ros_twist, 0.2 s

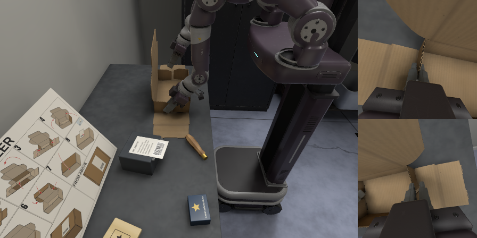R 494 -151 110, 48 7 -87, 4 -100 -6, 13. L 492 109 28, 60 -5 -80, 7 -99 11, 6. Base. Camera 406 834 604, 4 -75 -66, -100 -4 0

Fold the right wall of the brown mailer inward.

right_twist: {linear: {x: 0.015, y: -0.215, z: 0.010}, angular: {x: 0.41, y: -0.15, z: 0.04}}
right_gripper: {position: 0.005}
left_twist: {linear: {x: -0.001, y: 0.005, z: 0.000}, angular: {x: -0.09, y: -0.02, z: -0.01}}
left_gripper: {position: 0.000}
cmd_vel: {linear: {x: 0.000, y: 0.000}, angular: {z: 0.00}}
